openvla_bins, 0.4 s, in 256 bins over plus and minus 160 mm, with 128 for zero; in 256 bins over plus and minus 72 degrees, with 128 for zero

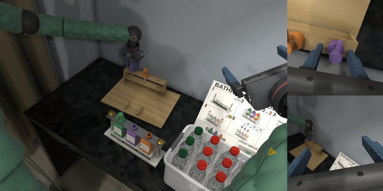R 240 -72 467, -4 -54 84, 91 -36 -19, 110. L -64 -167 1253, -6 71 70, -88 -37 30, 52. Base. Camera 896, 5 -71 -71

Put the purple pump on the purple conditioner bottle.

128 128 128 128 128 128 255 127 134 134 128 128 128 120 128 128 128
